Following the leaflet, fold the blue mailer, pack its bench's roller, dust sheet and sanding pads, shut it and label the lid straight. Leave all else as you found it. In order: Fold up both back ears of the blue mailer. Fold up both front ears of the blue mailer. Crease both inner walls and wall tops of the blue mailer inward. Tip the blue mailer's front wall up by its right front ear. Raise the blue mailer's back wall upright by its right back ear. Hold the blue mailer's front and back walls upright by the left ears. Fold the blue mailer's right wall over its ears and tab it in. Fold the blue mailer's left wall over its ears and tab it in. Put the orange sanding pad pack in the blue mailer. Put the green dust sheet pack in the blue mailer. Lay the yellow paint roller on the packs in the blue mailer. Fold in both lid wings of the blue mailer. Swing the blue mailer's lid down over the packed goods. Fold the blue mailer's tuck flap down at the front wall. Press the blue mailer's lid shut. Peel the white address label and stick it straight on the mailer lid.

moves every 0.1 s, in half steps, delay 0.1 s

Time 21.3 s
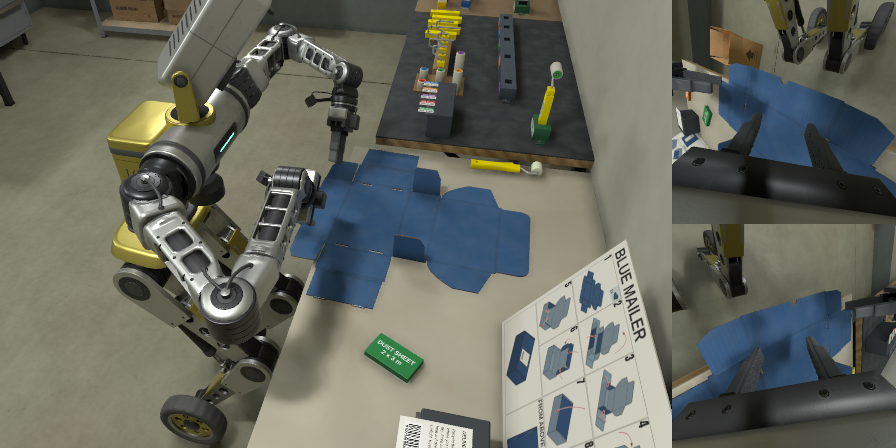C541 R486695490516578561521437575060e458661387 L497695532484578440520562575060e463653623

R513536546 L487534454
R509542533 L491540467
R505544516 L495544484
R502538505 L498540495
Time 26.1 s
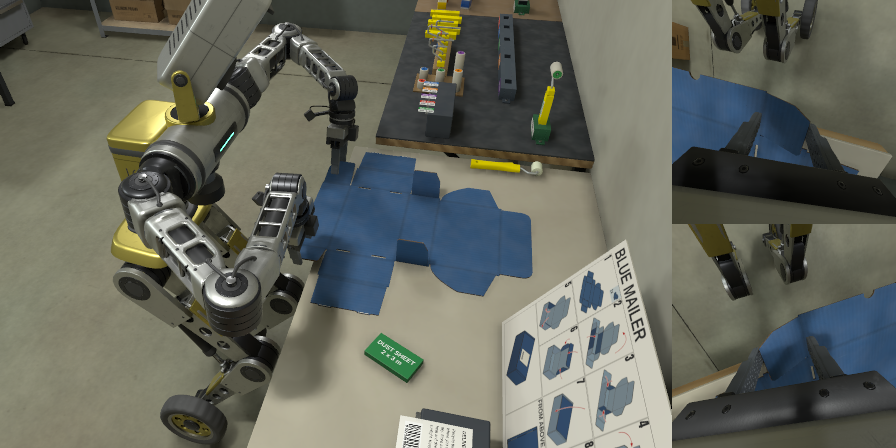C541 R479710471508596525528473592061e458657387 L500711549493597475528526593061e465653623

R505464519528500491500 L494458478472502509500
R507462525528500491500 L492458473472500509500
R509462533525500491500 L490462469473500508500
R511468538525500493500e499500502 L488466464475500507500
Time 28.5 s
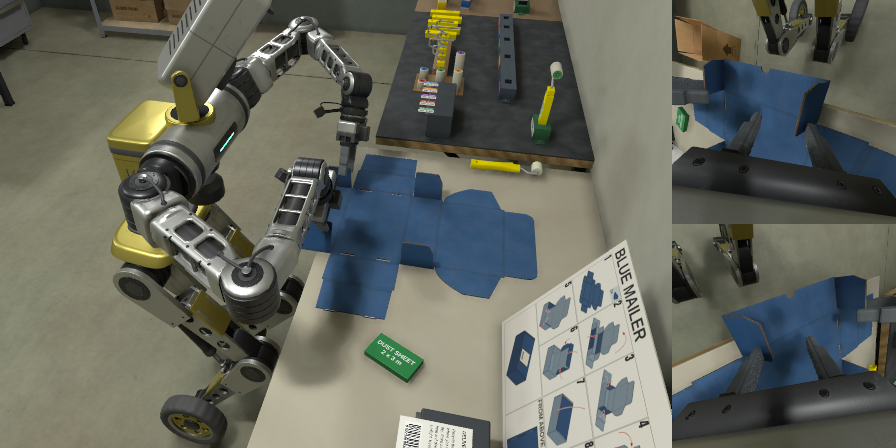C541 R494699485513588545526453585060e464657393 L506699528487589456526545585060e478646616

R524508424476500505500 L569508548522500494500
R520510424476500505500 L565512552523500492500
R517512425477500508500 L560514557523500492500e509486491
R512516426477500508500 L554516560523500492500
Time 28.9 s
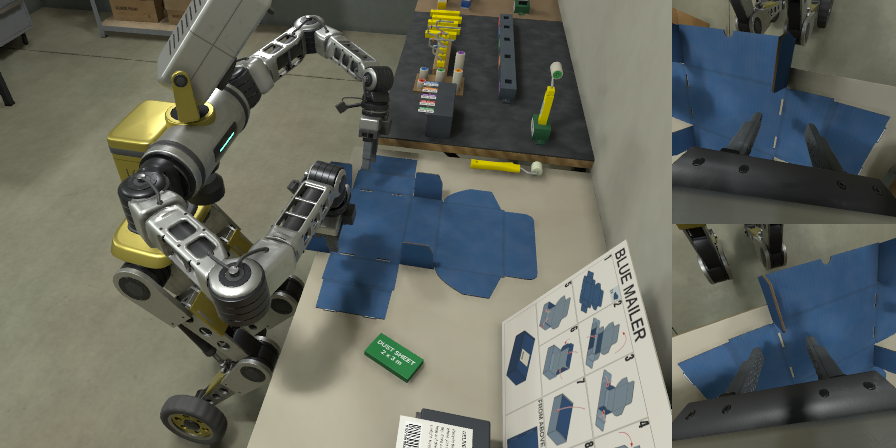C541 R499701468509595529528470591060e461654389 L521701539491596472528529591060e482644613

R507518426478500506500 L548516561523500492500
R503518426478500506500 L542518565522500494500
R501518429478500506500 L538518563519500495500
R501514445482500504500e489490491 L532516550516500495500
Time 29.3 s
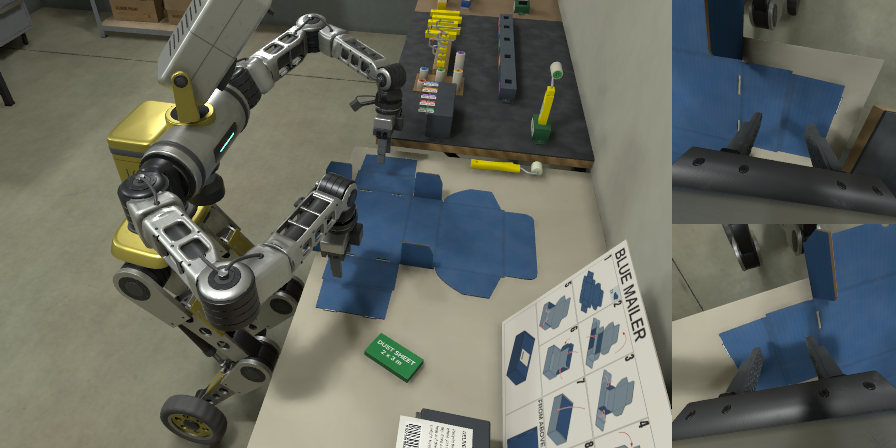C541 R501705452503599513529487595060e457653387 L531705553496599488529513595060e483643612

R501512462487500502500e491490492 L523512536512500495500
R499506477 L513506521506500497500
R499502490496500503500 L506502510504500497500
hold
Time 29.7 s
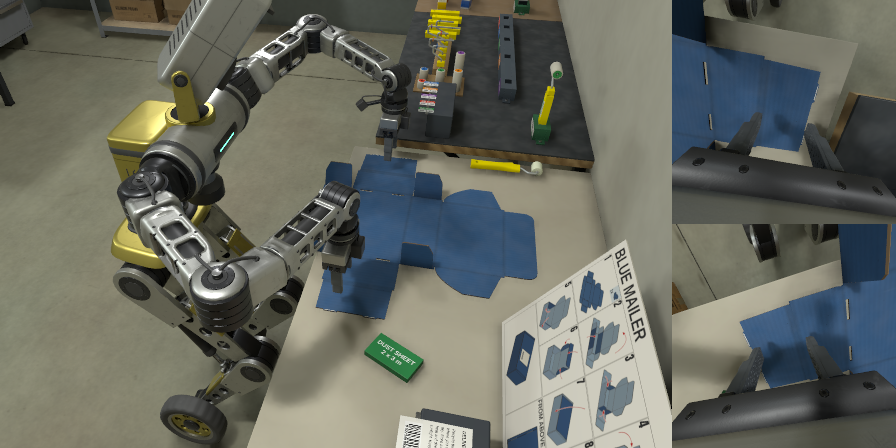C541 R500707444502600505529495596060e455651385 L536707560499600495529505595060e484643611

R502500501
hold
hold
R507508495500498500540 L499508497500498500540
R515516490500496500540 L498514495500496500540
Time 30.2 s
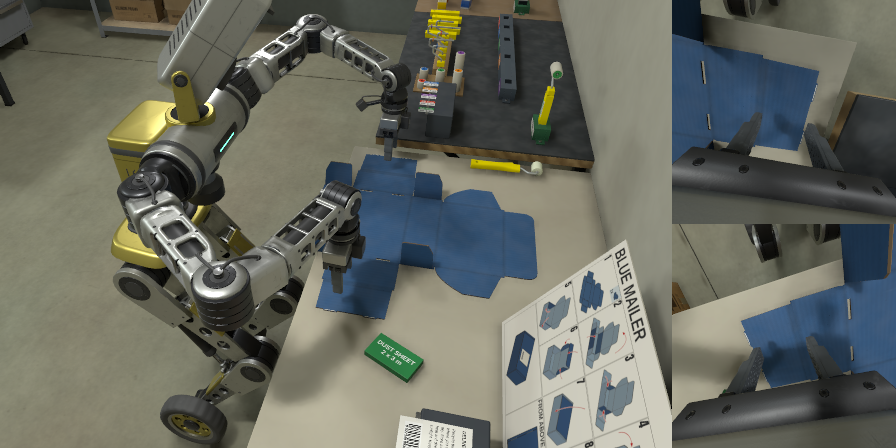C541 R501707444501600504529496596060e455651385 L536707561499600496529504596060e484643611

R519518487500496500539 L499516493500494500539
R519516487500496500500 L499516493500494500500
R518516489500496500500 L498518495500496500500
R518516489501496498500 L498518495500496500500
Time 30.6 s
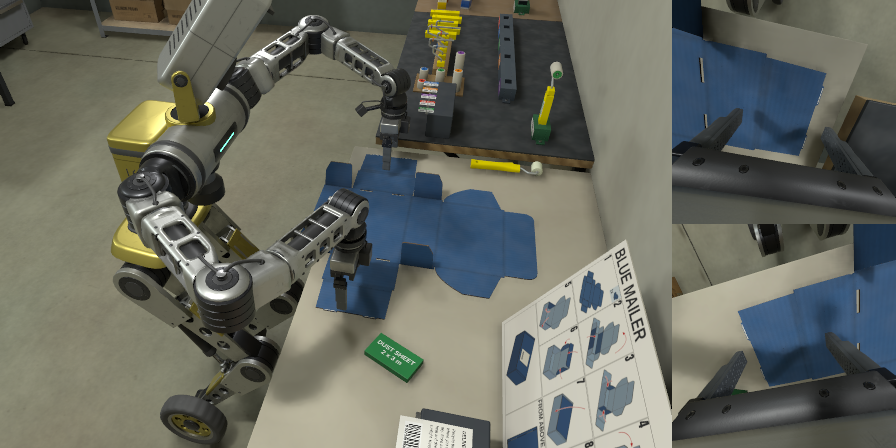C541 R504710441501600504526496597110e456653386 L536710559499600496525504597110e485644611

R510520494 L498518495
R503522499500498500500 L497522496
R501520503 L499522497
R502518505 L500518496
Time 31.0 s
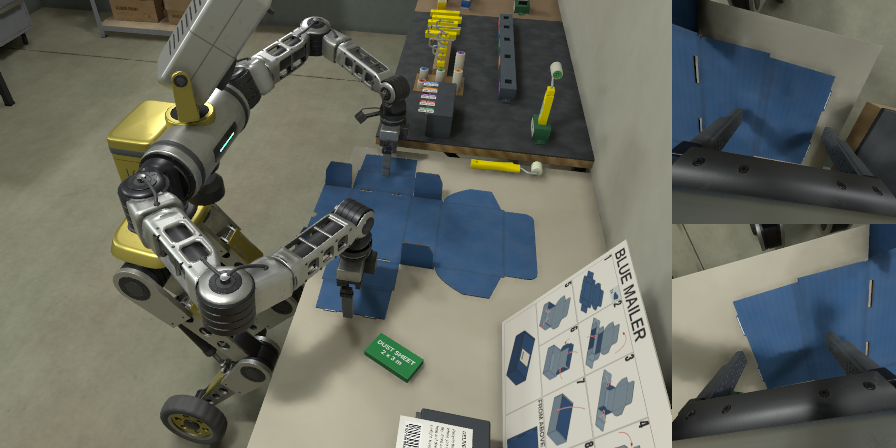C541 R507715440501600505523495597110e456655386 L535715558499600496524504597110e486645610

R502512508 L498510492
R503504511 L497506489
R503504515 L496504486
R502502513 L496502486
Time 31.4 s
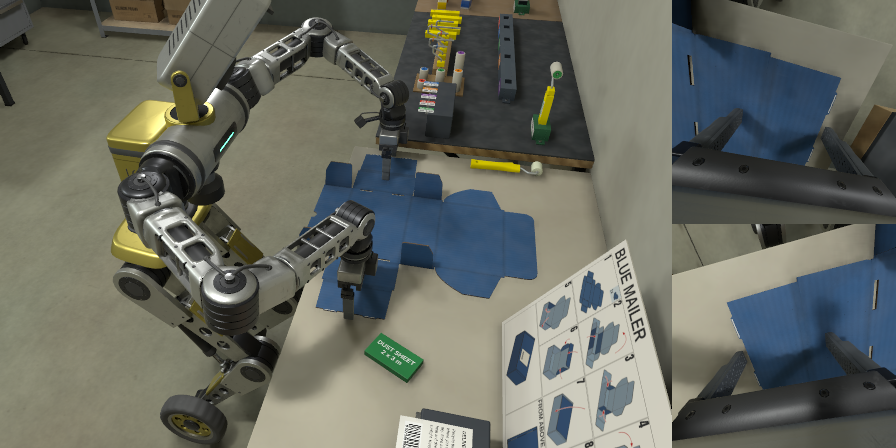C541 R507717441501600503523497597110e458656387 L535717557500600497524503597110e487645609

R502498508 L497498489495500502500
R502490505505500498500 L499492493
R501474507511500497500 L498476492489500503500
R501458510516500495500 L498458492482500504500e484492512
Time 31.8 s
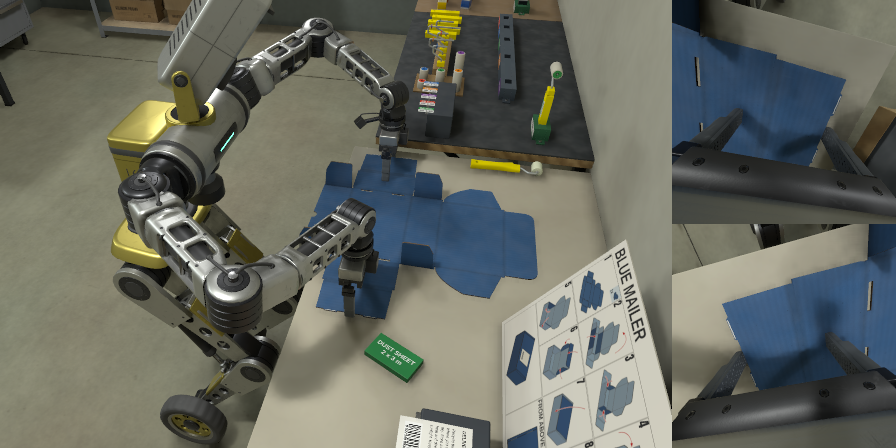C541 R507716442501600504523496597110e458656387 L535716556499600497523504597110e487645609

R503448515522500494500 L496448486479500504500
R504444521525500493500 L494444478476500505500
R507442532525500493500 L493442468474502506500
R510442540525500493500 L491444463474502506500
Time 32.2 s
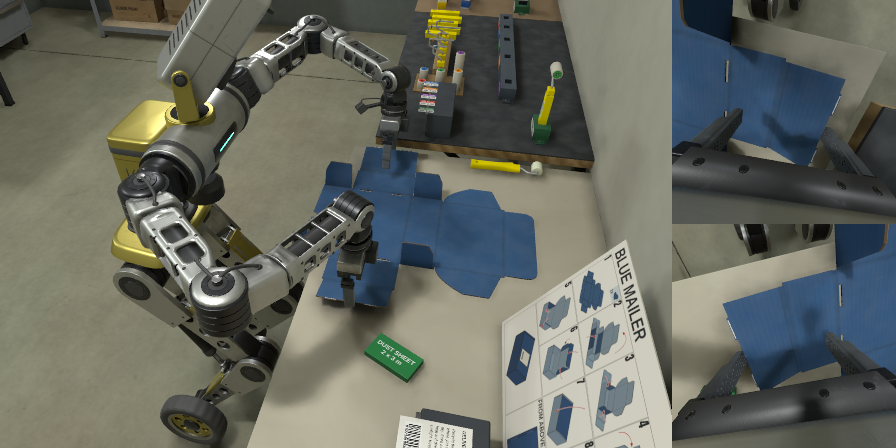C541 R508706444504599517524483596110e454653384 L534706554496599484523517596110e483644612

R511448550525498496500 L488450452475500507500
R513458555524498495500 L487456442478500506500
R515470563521500496500 L483470436479502504500
R516482569518500496500e526498519 L483484433482502504500e510490490
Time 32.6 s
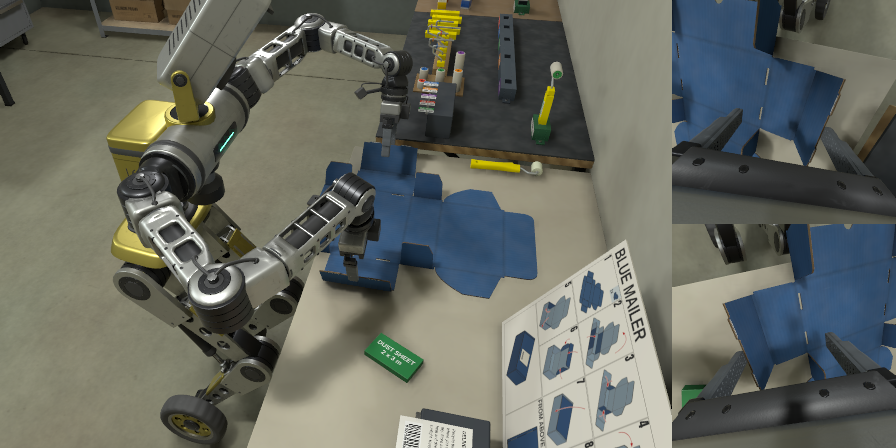C541 R510694453508594532522467592110e455652385 L532694545493595469522532592110e483642612

R515500571514500496500 L484500431486500504500
R516514566508500498500 L485514432491500504500
R516528562 L486528439
R514540553 L486540447496500500500
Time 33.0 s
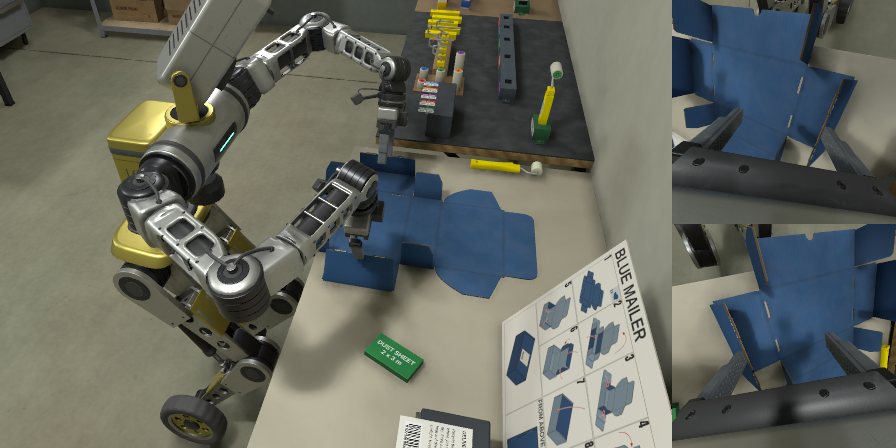C541 R513693467510591540521459589110e462652391 L529693531490591461522540589110e488640608

R509554537503500499500 L489554462
R504562521 L496562479
R502552508 L498552492
R500534500 L498534499e505504496
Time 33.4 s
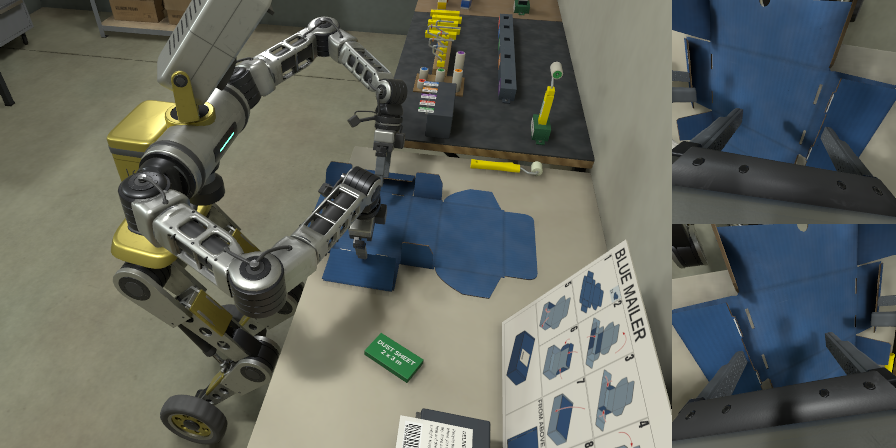C541 R515704476510591541521458588110e467658396 L527704523490591459522542588110e492643604

L499516502502500501500
R498500495495500502500 L502498505504500500500
R496470479486500504500 L506470522514498496500
R490446460478500506500 L511444541522498494500
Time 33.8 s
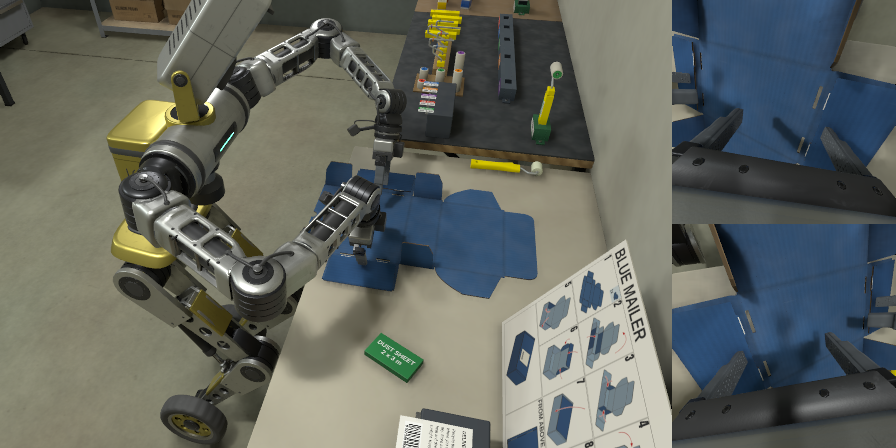C541 R515708476510591540521459589109e467659396 L527708522490591460522541589109e493643603

R485448441471500507500 L515448559529500493500
R484468431466500508500 L518470570533500494500
R486490435470500508500 L516490566531500494500
R488502448478500506500 L514500553524500495500e494490503
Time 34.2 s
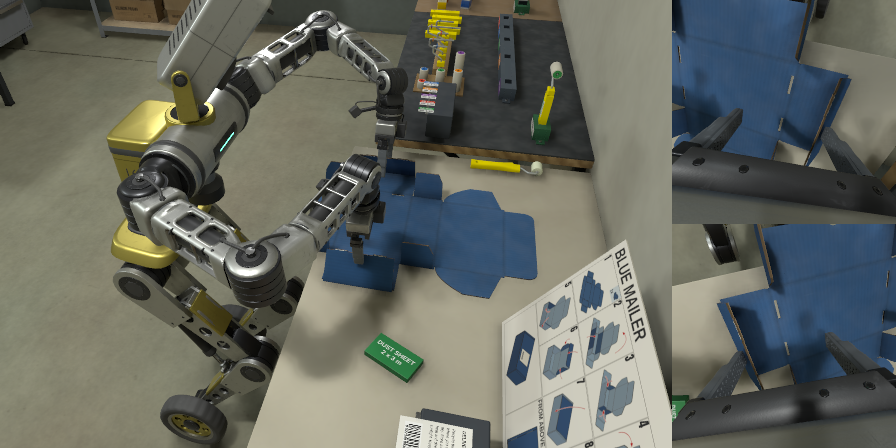C541 R512699464505598520523480595110e467649396 L530699534495598480523520595110e491638604

R491504467487500502500 L507504532514500496500e495490502
R496502486493500501500e497486498 L502502513
R499500497e498490499 L501500503
hold
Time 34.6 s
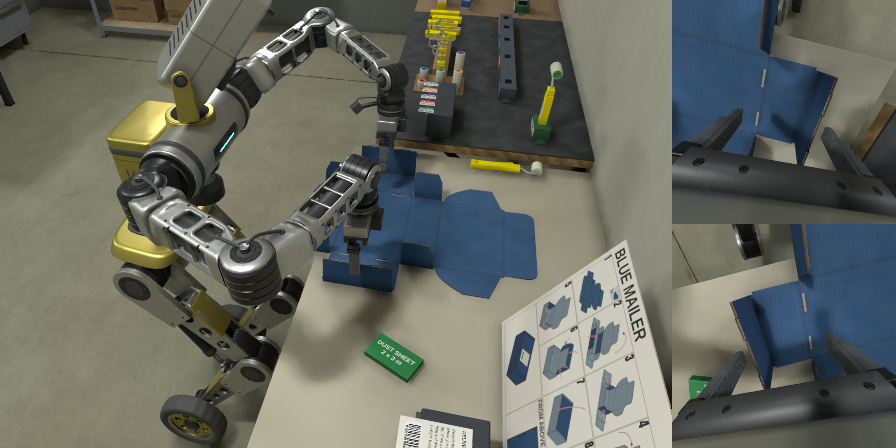C541 R511699456502600509523491597110e465647394 L531699542498600491523509597110e490636605

hold
hold
R502542505497500501500 L499542493505500498500
R503580511494500503500 L496580486508500498500
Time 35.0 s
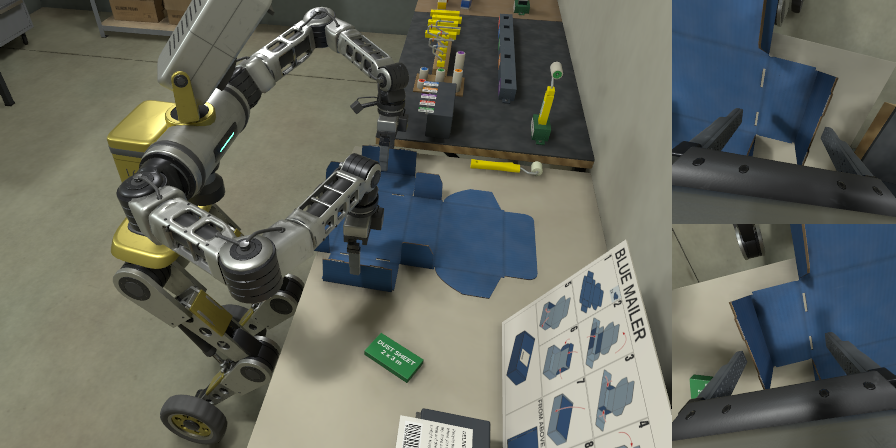C541 R511700456502600508523492597110e465646395 L532700542498600492523508597110e490636605

R505580512494500503500 L498580487
R503560511 L498560492503500499500
R501536510 L496536491
R503516511 L496516486
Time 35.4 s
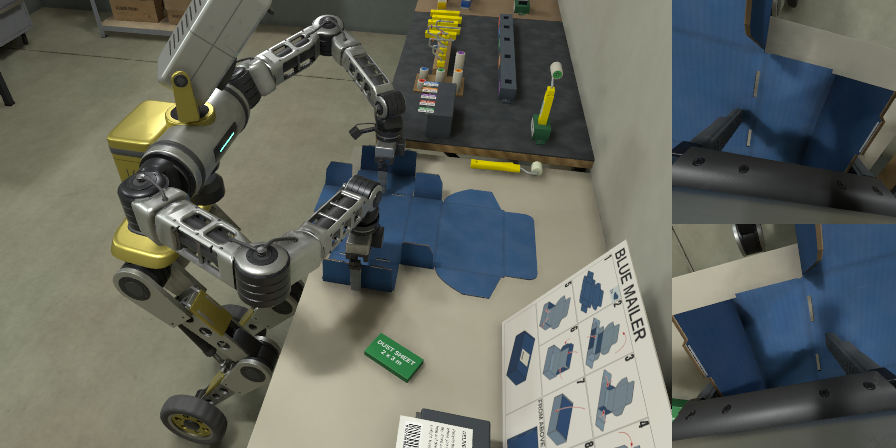C541 R511716459500600505523496597110e469653398 L531716540499600496523504597110e494640601

R502506513 L498504487
R501500510 L497500489
R502494508 L498496492497502501500
R502486508504500497500 L499486490495502502500
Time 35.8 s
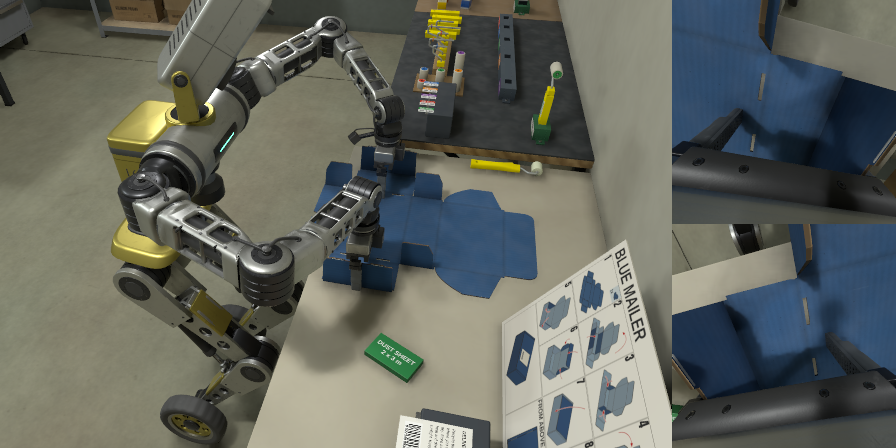C541 R512717460500600504524496597110e470654400 L530717538499600497523503597110e496640599

R501472510509500496500 L499472490490500501500
R502458513514500496500 L498460487485500503500e486488513
R503448520521498496500 L495448481481500505500
R504442525524498495500 L493442475476500505500
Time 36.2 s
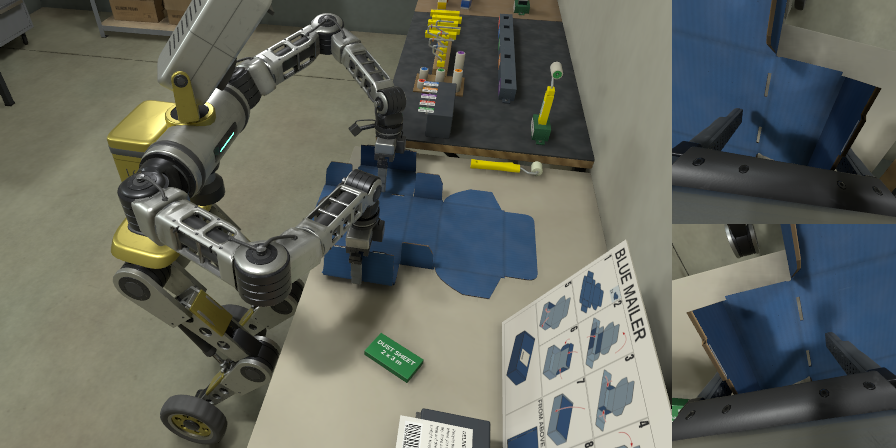C541 R512710461502600509524490597110e469653398 L530710537498599490523510597110e494639601

R507442532525500493500 L493442468474502506500
R509446537526500494500 L490446465474502506500
R510454540526498494500 L490454460474500506500
R509460537525500493500 L491460463476500505500
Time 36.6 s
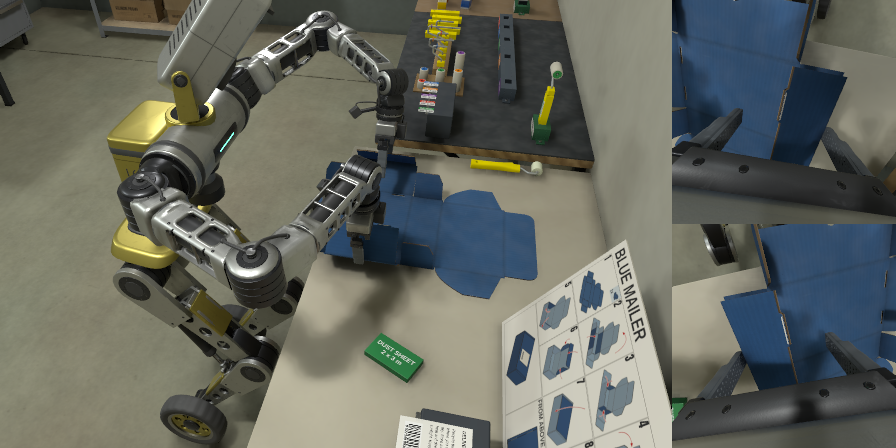C541 R513698468506596526523473593110e467651396 L529698531494596474523527594110e491638604

R507470532522500494500 L492470470481500505500
R504480518514500496500 L495480481486500504500
R498498487495500502500e498486499 L503498511503500499500
R491514458478500506500 L511516541522500494500
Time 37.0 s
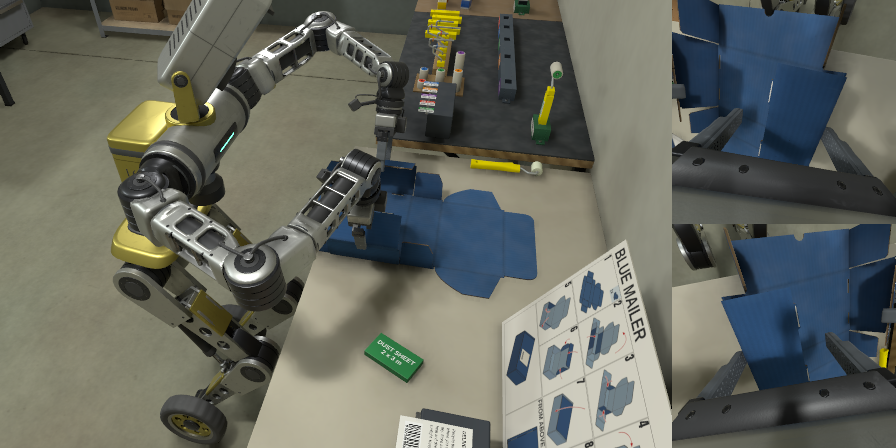C541 R514693472509592537522462590110e466652395 L527693526491592463522538590110e490639605

R485536441468500507500 L515536559532500493500
R483548440468500507500 L516542562532500493500e499490497
R479536463478500506500 L511502543526500494500e500484496
R473518492487500502500 L505448516518498496500e500474491
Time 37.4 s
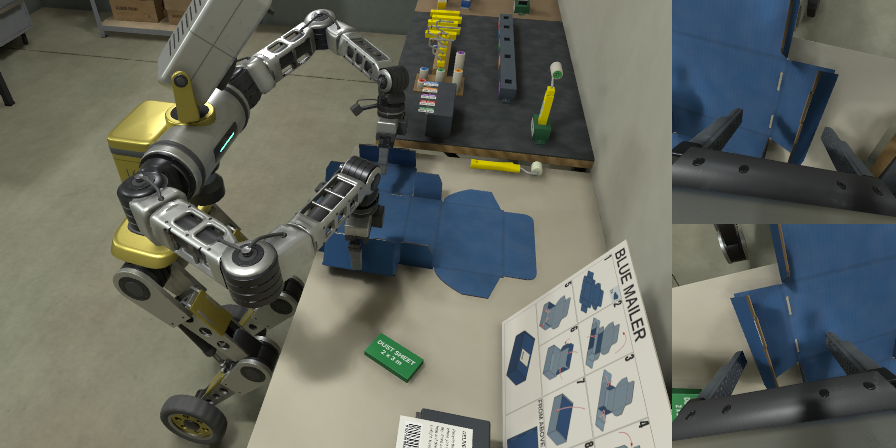C541 R511701461504599516523483596110e466649395 L531699538496599484523516596110e490638605

R465510505492500502500 L498416499512488500500e503462483
R457512511494500503500 L494412485510476503500e505456475
R450512511494500503500 L490444465504460509500
R448510512495500504500 L485482448495446513500
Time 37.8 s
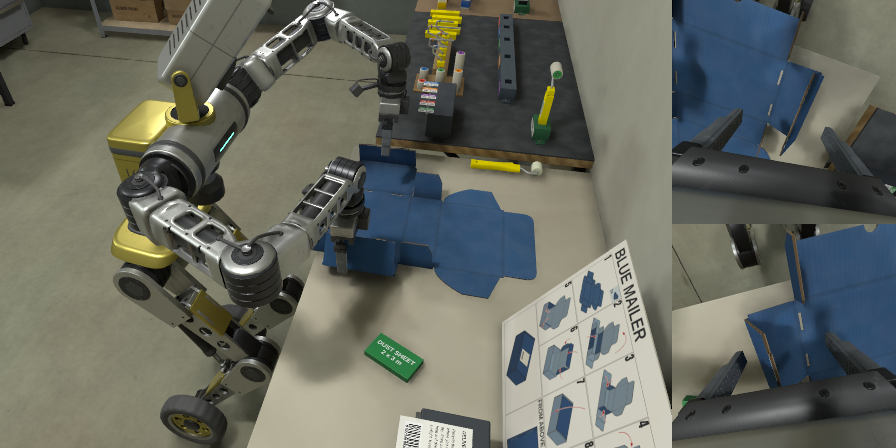C541 R503703462502599510524490597110e465649394 L530682536497600492510508599110e491630601

R448506515497500505500 L485502441489440515500
R446506515498500508500 L485506441489440515500
R444506514500498509500 L485506441489440515500e512490479
R446506515501498507500 L485506441488440516500e508488482
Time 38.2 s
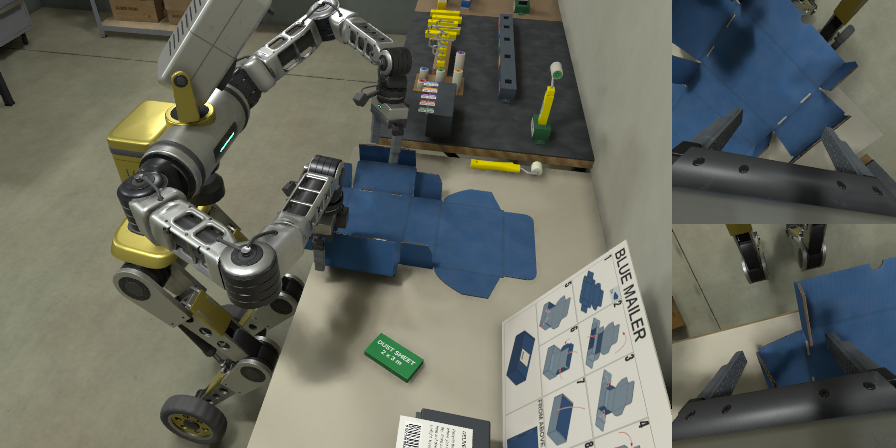C541 R491705465497600508524493597110e465649394 L527682524491598483464513593110e494628596

R446506518499500506500 L486506439488438516500
R449508522499500506500 L486510439488438516500
R454512525497500505500 L486528439487440518500
R458514529497500505500 L486548439487444520500
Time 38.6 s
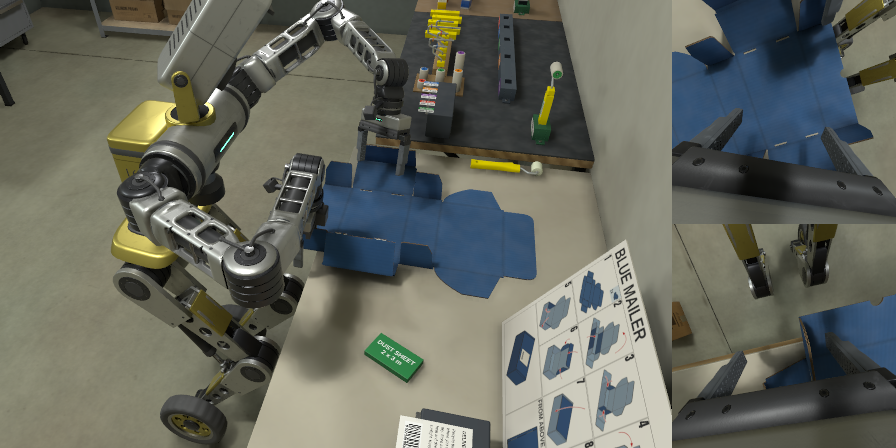C541 R479706469493600507524495597110e466650395 L524685510490595470425513565110e496626591

R463514530498500503500 L487570442486450522500e521518479
R466514527499500502500 L486584447484456521500e523526479
R477510521499500502500 L489578457486466517500
R485506515 L493560468489476515500
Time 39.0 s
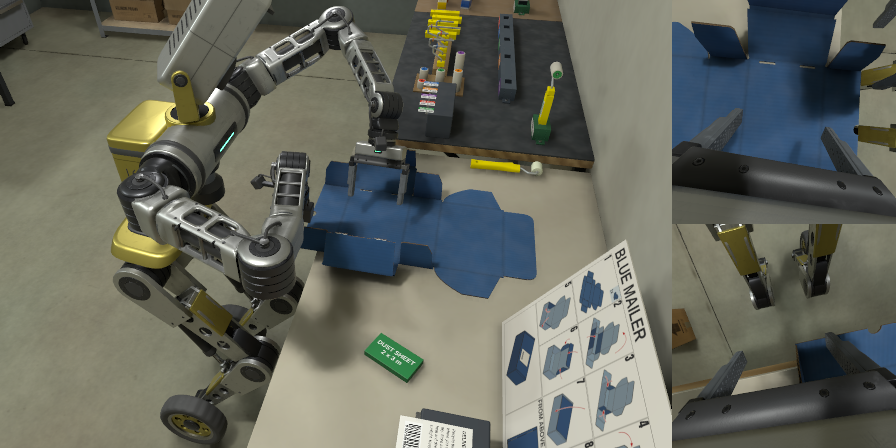C541 R471710475491599505524497597110e470651400 L521700498489589456406504533110e501630587

R492504507499500502500 L496534482493486508500
R494502503 L498514495496494503500
R496502503
hold
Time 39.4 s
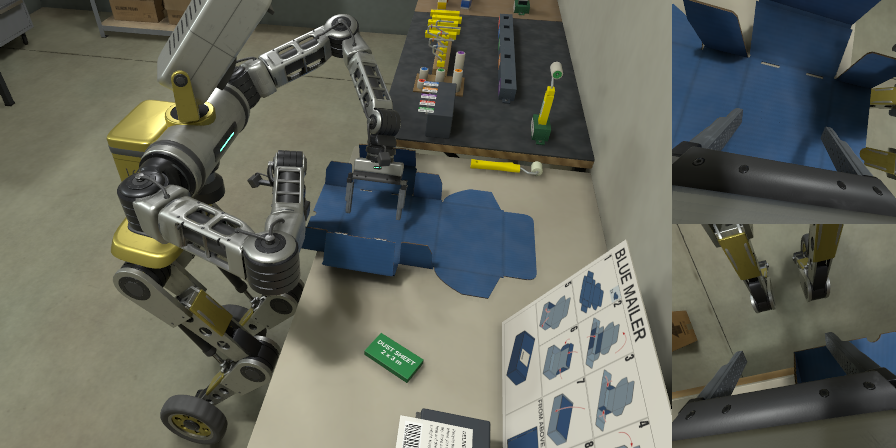C541 R469710477490599504524498597110e472651402 L520707494488586451403500523110e503634585

hold
hold
R505508503498500499460 L500522500500500500488
R509518505497500501460 L497544501
R509522508497500501460 L499544502
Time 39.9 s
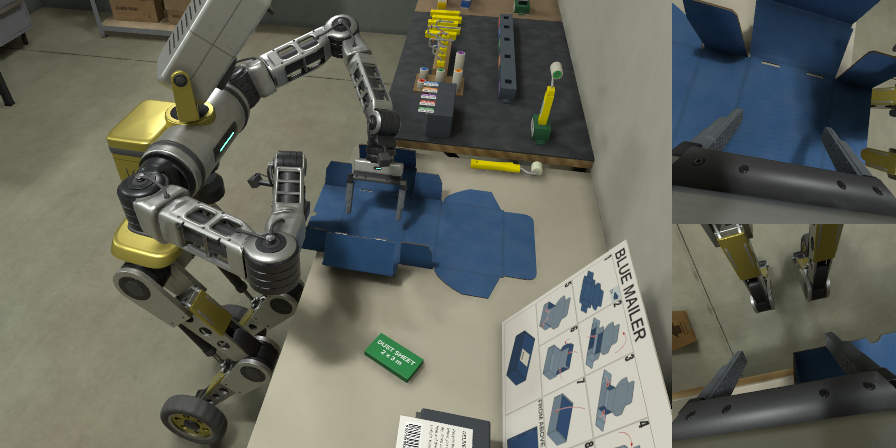C541 R470711477490599504524499597109e473652403 L520709494488586451403500523098e504635585

R508520507498500499460e508502511 L500534500
R507512504500500500460 L500526500
R506502501500500500460 L499524502
R505492498
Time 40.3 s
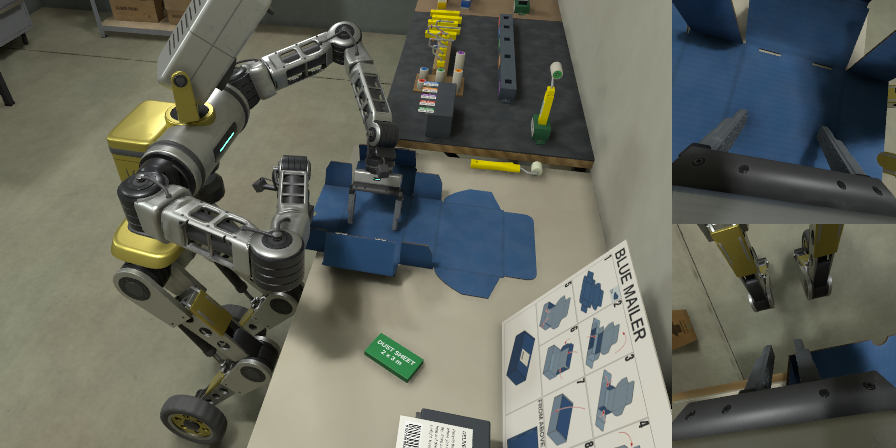C541 R471715479490599503524500597029e474653405 L520715494488586451403500524098e505639584

R508486498 L499524502503502499500
R510484499
R510484499
R511482497
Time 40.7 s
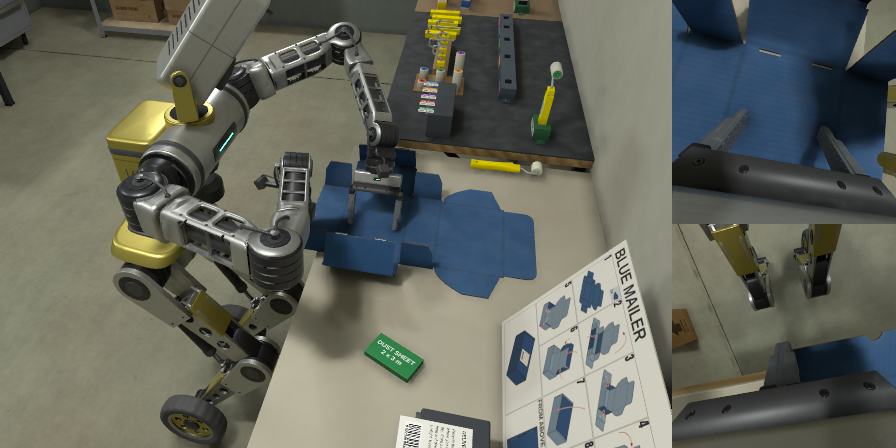C541 R472713478490599502524500597000e474651405 L520715494488586450403500524098e505639584

R511478497
R515472497
R523468497
R533466494
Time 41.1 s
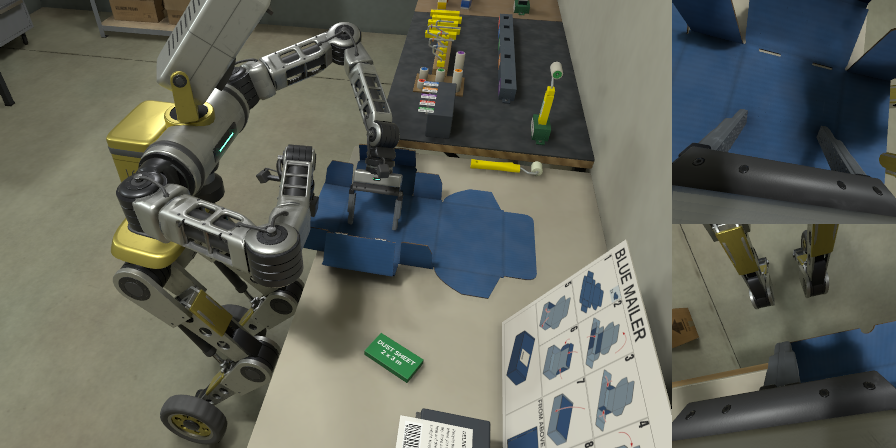C541 R474708478490599502524500597000e474649405 L520715494488586450403500524098e505639584

R543464489
R554466489
R562470487
R571478485
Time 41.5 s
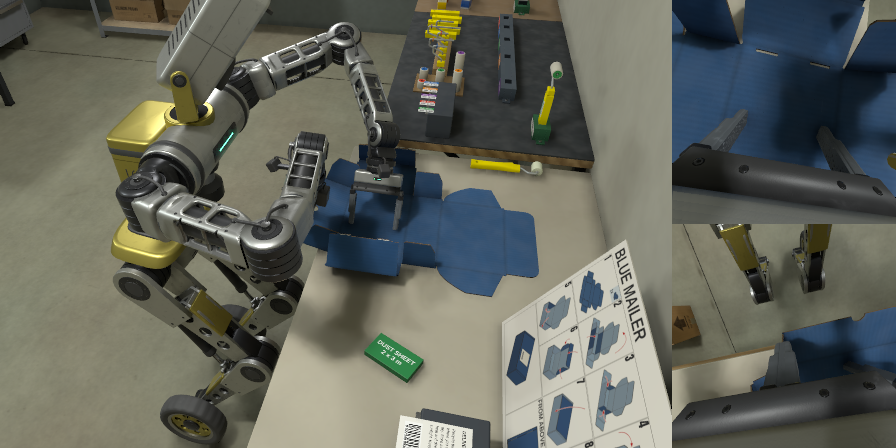C541 R481699477489599503524500597000e473645404 L520715494488586450403500523097e505639584

R574490482
R570504482
R562514484
R549522486
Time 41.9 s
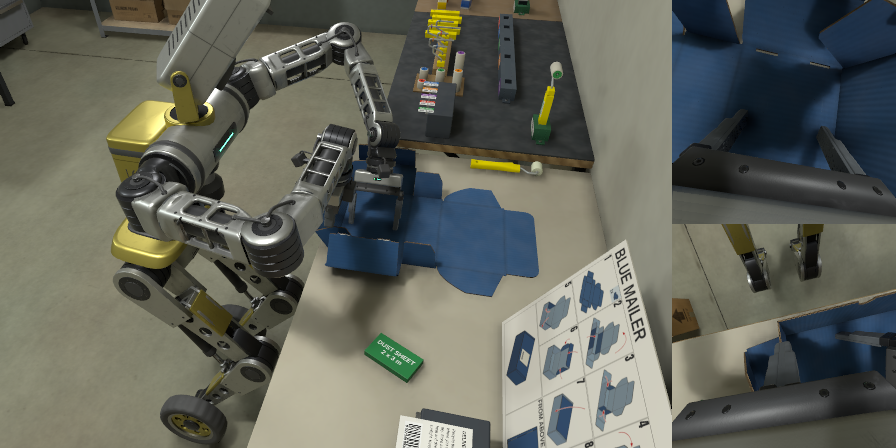C541 R495695473489599503524500597000e474644405 L520715494488586450403500523097e505639584

R538526489
R525524493
R514520496
hold
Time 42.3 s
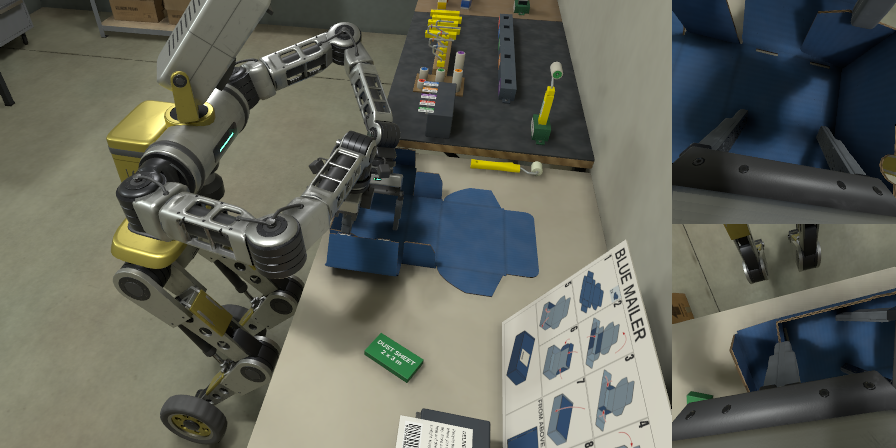C541 R504698471490599503524500597000e475646407 L520715494488586450403500523097e505639584

R504504497
R506472497498500492500e495474497
R519442495495500484500
R552444485495500481500
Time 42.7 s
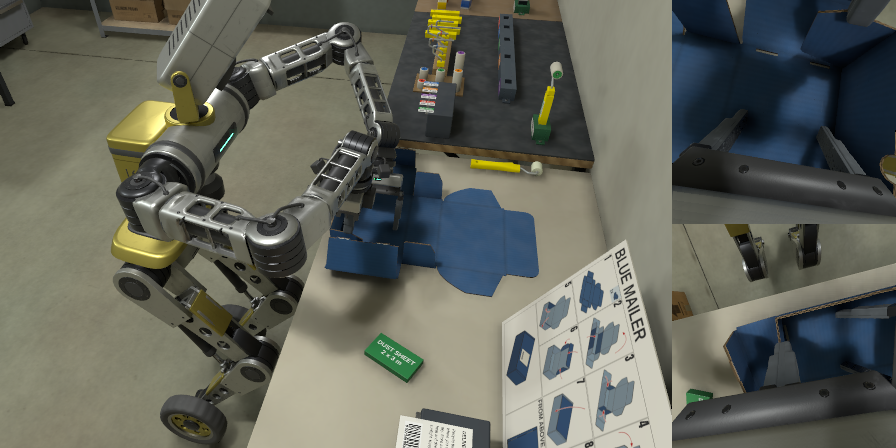C541 R505696471493600502524500597000e474644407 L520715494488586450403500523097e505639584

R586468477495500481500
R604488474497500485500
R609500474496500486500
R610506472496500486500
